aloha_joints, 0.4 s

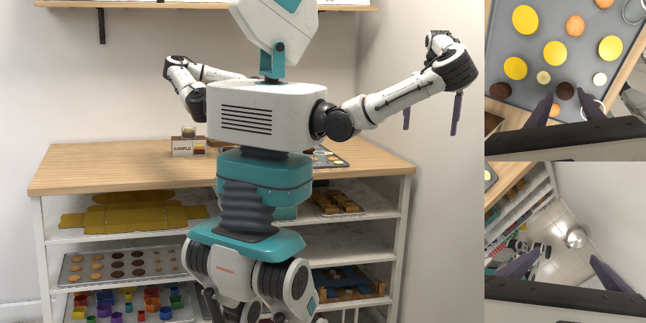R joints 2 119 19 108 125 -98 25, 340 -399 234, 0 0 -100, 0 -100 0, 128. L joints 120 57 -122 117 -77 78 40, 400 261 48, -1 0 -100, -25 -97 0, 62. Torso joints 316. Base. Camera -1274 -777 560, 81 53 -27, 55 -84 1
[2.102, 0.987, -2.123, 2.042, -1.352, 1.362, 0.703, 0.48, 0.028, 2.084, 0.328, 1.879, 2.173, -1.714, 0.433, 1.00, 0.316, 0.000, 0.000, 0.000]

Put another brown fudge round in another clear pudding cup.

[2.087, 0.986, -2.129, 2.046, -1.369, 1.346, 0.717, 0.48, 0.027, 2.085, 0.328, 1.878, 2.173, -1.714, 0.433, 1.00, 0.316, 0.000, 0.000, 0.000]
